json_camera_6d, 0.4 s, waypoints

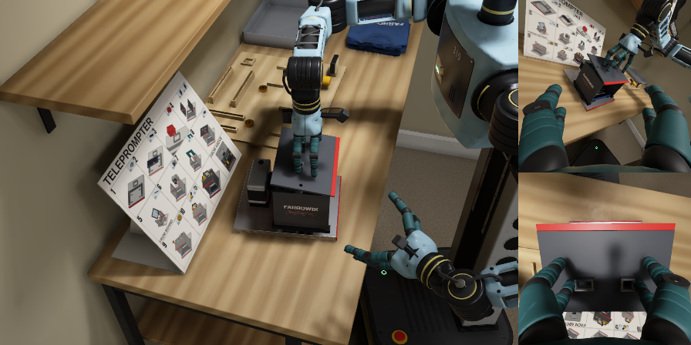R 114 -44 1252, 9 72 69, -16 69 -70, 103, tips 19 -60 131, 19 60 131, -19 51 132, -19 -52 132. L 227 107 1039, -50 -42 76, 63 -77 -1, 112, tips 19 66 131, 19 -66 131, -19 -66 131, -19 66 131. Base. Camera 1024, -5 -72 -69
{"right": {"position": [0.114, -0.044, 1.252], "rotation": [0.983, 0.044, -0.179, -0.159, 0.693, -0.703], "gripper": 0.103, "thumb": [0.019, -0.060, 0.131], "index": [0.019, 0.060, 0.131], "middle": [-0.019, 0.051, 0.132], "ring": [-0.019, -0.052, 0.132]}, "left": {"position": [0.227, 0.107, 1.039], "rotation": [-0.592, -0.473, -0.653, 0.632, -0.775, -0.012], "gripper": 0.112, "thumb": [0.019, 0.066, 0.131], "index": [0.019, -0.066, 0.131], "middle": [-0.019, -0.066, 0.131], "ring": [-0.019, 0.066, 0.131]}, "base": [0.000, 0.000, 0.000]}

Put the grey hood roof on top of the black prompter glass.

{"right": {"position": [0.112, -0.048, 1.248], "rotation": [0.957, -0.075, -0.281, -0.153, 0.692, -0.705], "gripper": 0.103, "thumb": [0.019, -0.060, 0.131], "index": [0.019, 0.060, 0.131], "middle": [-0.019, 0.040, 0.133], "ring": [-0.019, -0.042, 0.133]}, "left": {"position": [0.227, 0.106, 1.039], "rotation": [-0.592, -0.475, -0.650, 0.634, -0.774, -0.012], "gripper": 0.112, "thumb": [0.019, 0.066, 0.131], "index": [0.019, -0.066, 0.131], "middle": [-0.019, -0.066, 0.131], "ring": [-0.019, 0.065, 0.131]}, "base": [0.000, 0.000, 0.001]}
